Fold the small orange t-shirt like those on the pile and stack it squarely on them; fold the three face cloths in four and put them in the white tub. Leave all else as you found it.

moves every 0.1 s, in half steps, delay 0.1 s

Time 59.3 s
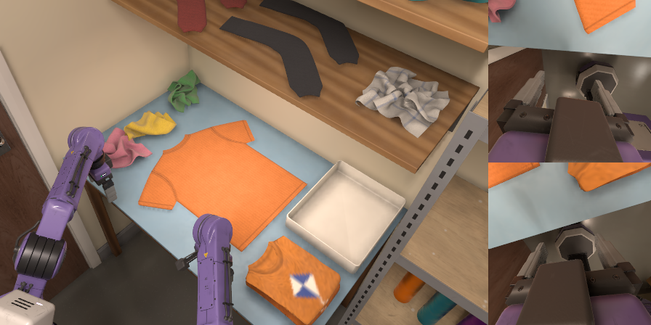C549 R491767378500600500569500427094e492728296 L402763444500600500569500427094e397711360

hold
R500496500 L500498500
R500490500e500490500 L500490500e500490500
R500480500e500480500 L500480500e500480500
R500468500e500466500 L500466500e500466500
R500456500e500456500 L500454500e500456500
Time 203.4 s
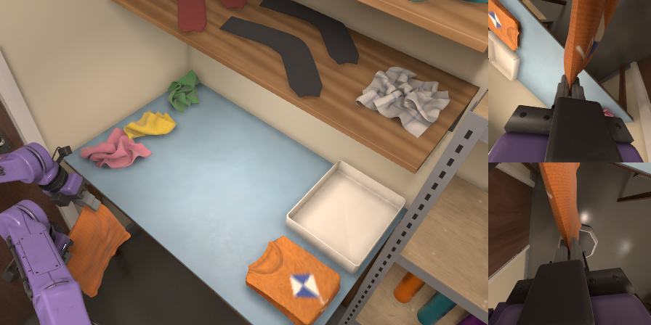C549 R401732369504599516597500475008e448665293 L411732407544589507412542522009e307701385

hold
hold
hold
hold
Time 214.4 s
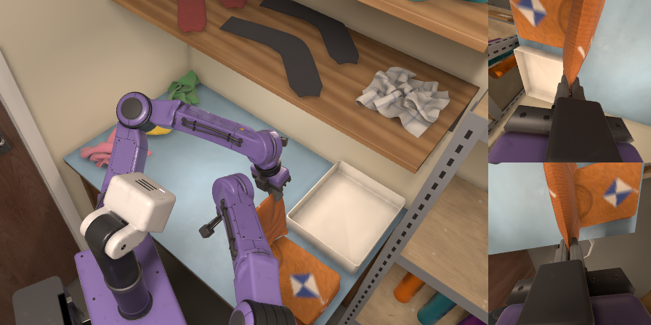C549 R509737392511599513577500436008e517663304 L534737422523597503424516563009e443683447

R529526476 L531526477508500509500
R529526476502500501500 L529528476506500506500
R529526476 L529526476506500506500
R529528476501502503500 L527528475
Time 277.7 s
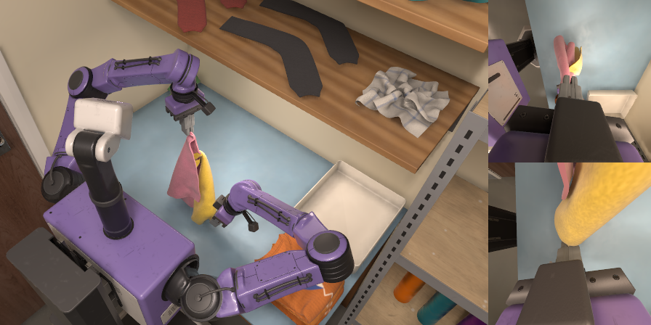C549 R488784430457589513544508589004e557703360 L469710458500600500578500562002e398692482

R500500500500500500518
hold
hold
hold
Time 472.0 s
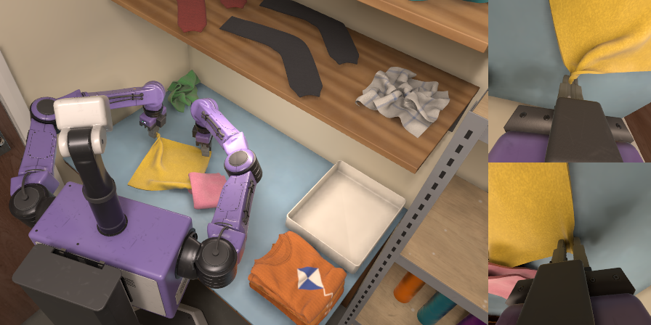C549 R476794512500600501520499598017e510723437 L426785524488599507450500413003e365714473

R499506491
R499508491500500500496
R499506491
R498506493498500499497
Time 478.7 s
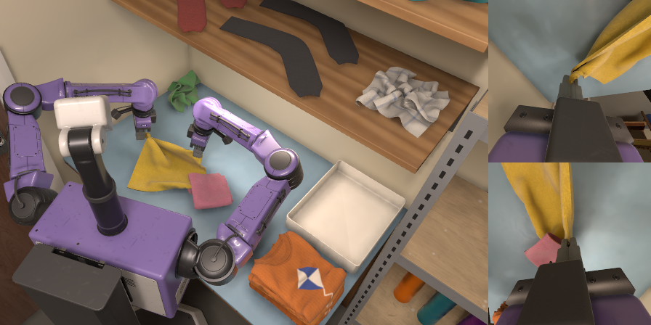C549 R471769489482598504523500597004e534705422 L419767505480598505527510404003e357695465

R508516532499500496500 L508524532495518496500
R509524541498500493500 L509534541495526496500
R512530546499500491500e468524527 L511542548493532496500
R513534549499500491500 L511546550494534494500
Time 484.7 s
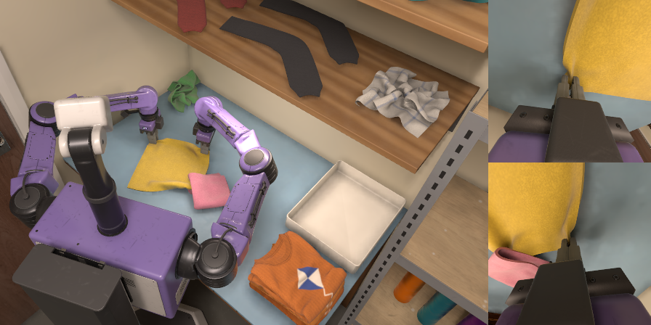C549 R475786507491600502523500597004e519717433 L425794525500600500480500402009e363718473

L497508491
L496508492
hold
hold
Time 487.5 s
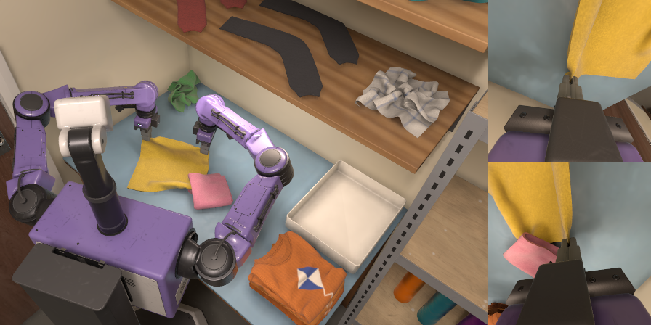C549 R476774496487599504523499597004e531708426 L422775511487599503477500403004e357704468

R488474447501500504500 L487470437501500511500
R489486446500500506500 L487484437501500511500
R487494443500500506500 L486498436503500511500
R489502439500500506500e535498470 L486514434501500511500e488490492
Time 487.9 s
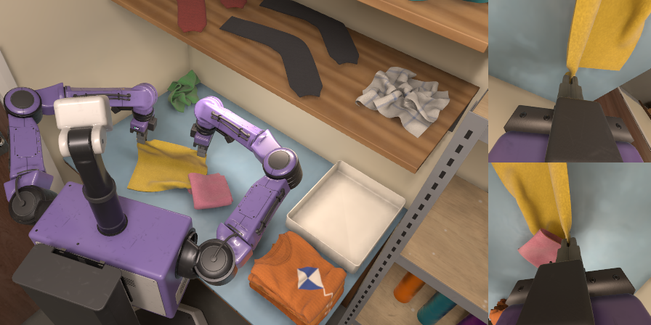C549 R474770488485599504523499597004e536705421 L420771501482598504477500403004e354699466

R489506437500500506500e535500470 L486526434501500509500
R489510439500500506500e535506472 L486534436501500509500
R487512443499500508500 L487538439501500509500
R487516449500498506500 L487542443501500509500
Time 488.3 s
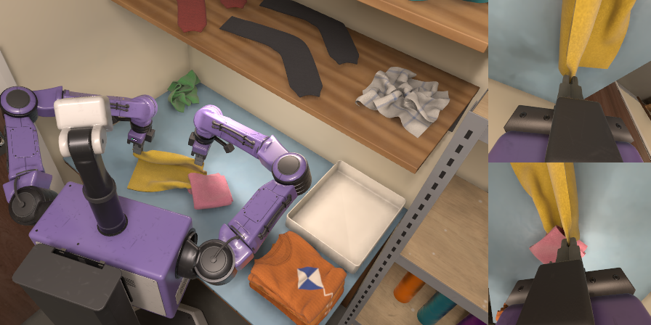C549 R472771479482598505523500597004e541705417 L418774491477597506477500403004e353698465

R487520456502498507500 L488546447502500507500
R491524463 L488546454502500507500
R491524470500500506500 L490544461
R494520479 L492536472
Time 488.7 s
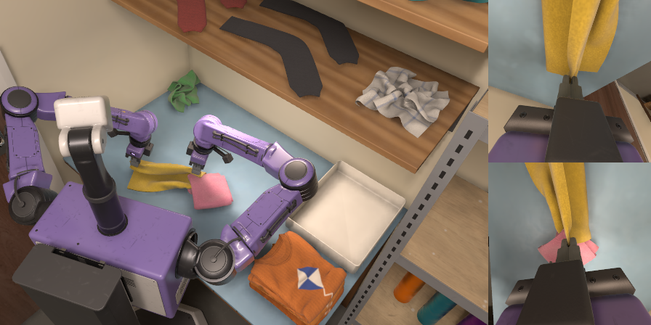C549 R470774472478597505522500597004e545706414 L416781483473596507477500403004e354699466

R496514486 L496528482499500502500
R498508493 L497516489499500502500
R499504496 Le501508503
hold
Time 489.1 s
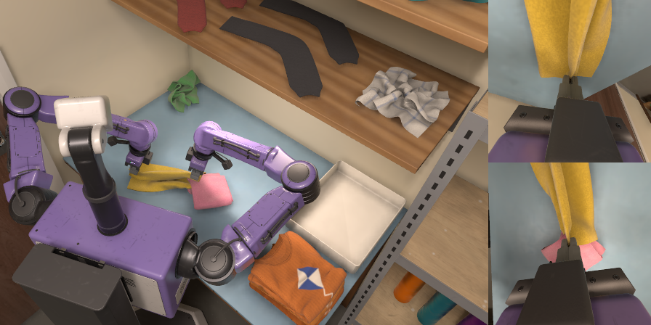C549 R470776470477597505523501597004e545707413 L415786480472596506477500403004e354700466

R501500498502500501500
hold
hold
hold
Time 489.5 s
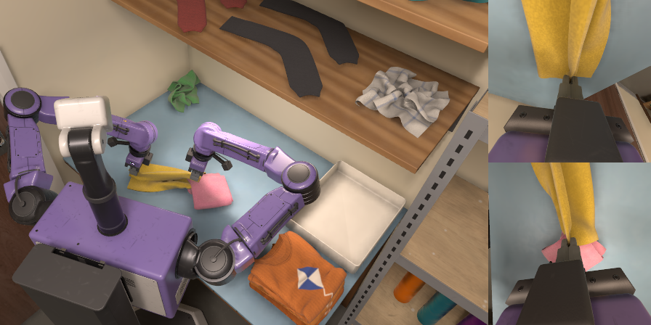C549 R470777469476597506523500597004e546707413 L415786480472596506477500403004e354700466

R501500496500500500509 L499502496500500500509
R499500491500500500516 L497502491500500500516
R498498480 L494500479
R495494471500500500511 L493494470501500503511
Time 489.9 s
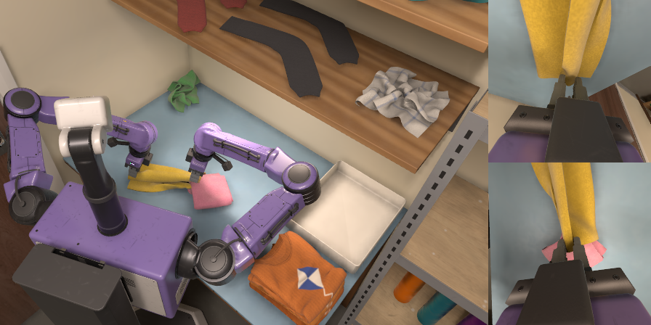C549 R470777469476597506523500597020e546707412 L415786479472596506477500403020e354700466

R491486463 L491484463
R492474461500500500503 L490474461500500500503
R497464465e511486480 L491464470500500500500
R504458474 L492458478e484482486
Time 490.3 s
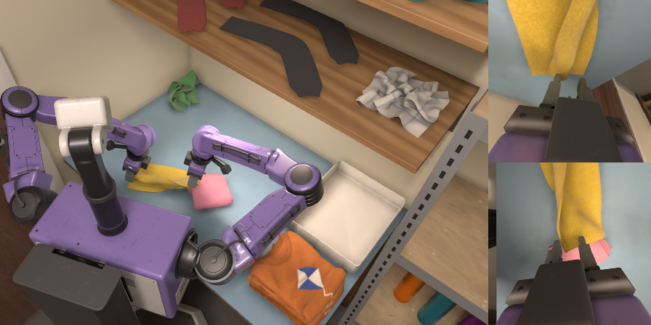C549 R469774463476597506523500597034e548705410 L414783474471596507477500403034e352697464

R514456484 L496454494
R522456491 L499454504
R528458499 L502456513
R528462503 L503460518
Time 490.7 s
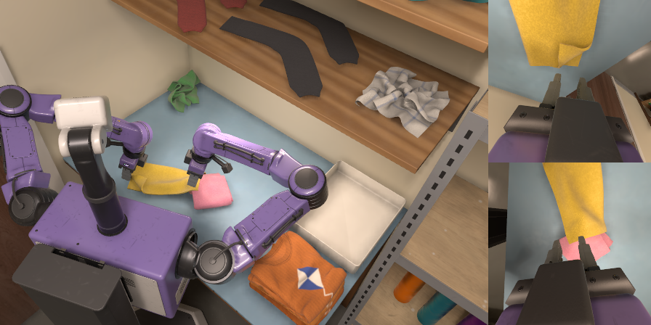C549 R471767461476597506523500597034e550703406 L413777473471596507477500403034e350694462

R525470506 L504468518
R519478506 L503478516
L503486511
hold
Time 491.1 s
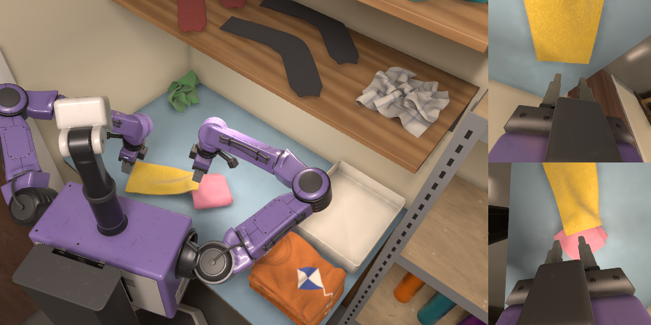C549 R475763461476597506523500597034e551701404 L414772476471596507477500403034e350692461

hold
hold
hold
R502500501 L499500502500496500500
R503500499499498497500 L499500502503490499500
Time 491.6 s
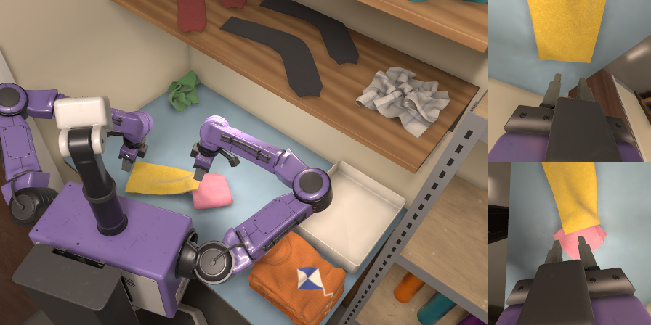C549 R475762462476597506523500597034e551701403 L414771476471596507477500403034e351692461

R508500496499496497500 L499500502503482497500
R508500494499492497500 L501500503506472496500
R513500492501490498500 L501502503506464494500e495498496
R514500490501486498503 L503502505509456492500
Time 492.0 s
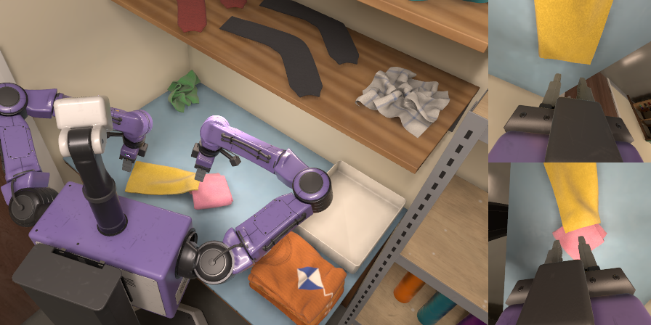C549 R476762461477597505520500598034e551701403 L414771476472596505490503401034e351691461

R516502489499486497500 L503502505509452491500
R517502487499484496500 L502502507509452491500
R519504487499486496500 L503504505509450491500
R520504485499486496500 L503504505509450492500e497494497
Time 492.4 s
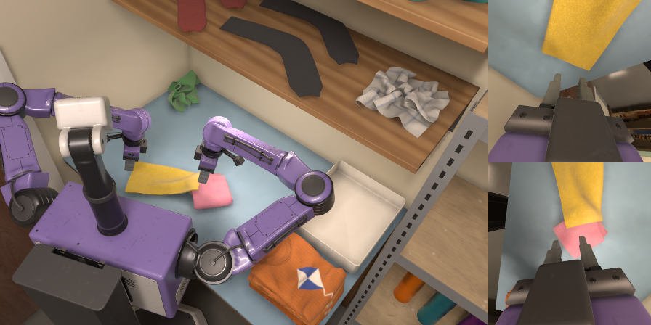C549 R479762459479598503512500599037e553702401 L414772477476597504516508402034e350690460

R520504485499486497500 L503504505511450493500
R520504484499486497500 L503506505511450493500
R520504484499484497500 L503506505509452491500
R518504483499484496503e510512489 L503508505509452491500
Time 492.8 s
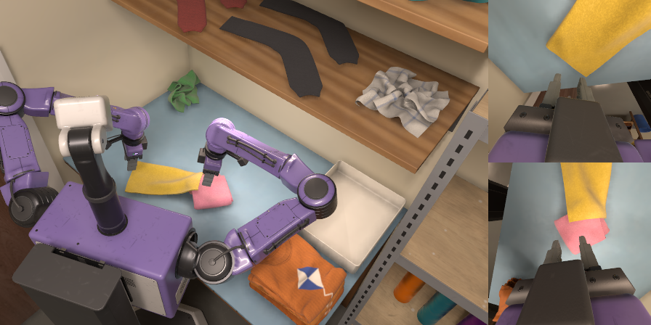C549 R482763457480598501504500600037e554703399 L415773478479598503542512410034e350689459

R519506481499484496500 L503508505509450491500
R521506482499486496500 L504508506509450491503e497496495
R523506482499486497500 L504508506509450492500e499496497
R521506482499486497500 L504508506509450492500
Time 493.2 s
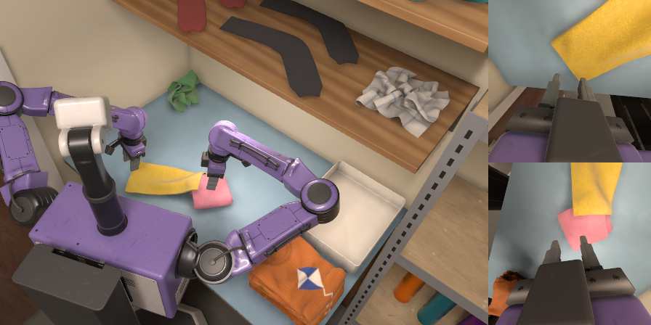C549 R485764454482598499496500600040e556705397 L415774479483598503565513425037e349688458

R522506480501484496500 L504512508507450492500
R522508478502482494500 L504514508503450491500
R525510477503482492500 L506520508499452489500
R524512472501482492500 L508524509498452487500e494512504
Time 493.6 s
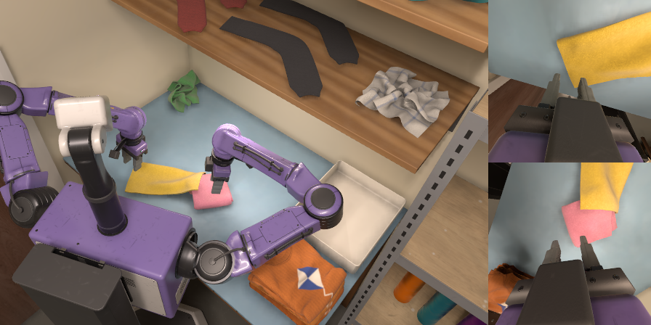C549 R489765451485599498487500599040e558706394 L416776480487599501583512446037e349687458

R524514472501482492500 L508530509496450486500e492516506
R525514470501482492500 L506534508496450486500e489520507
R522512472501482492500 L504540508496450488500
R520510473501482492500 L503544505496452488500
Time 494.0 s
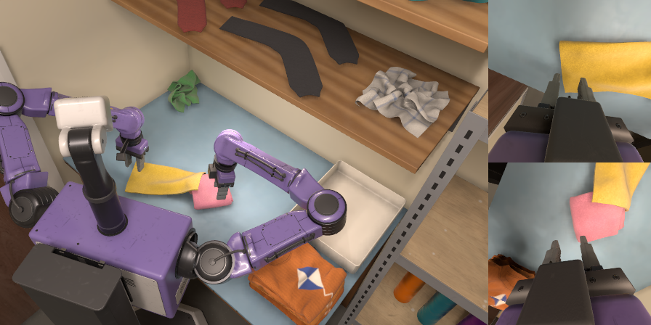C549 R493767446489599498477500597040e560707390 L417781481494600497595504470037e348690459

R516506476500484494500 L503548503497462491500
R513504481499486496500 L501550503498476493500
R509502486501490498500 L500544500
R505500491500492500500 L500534500501494498500
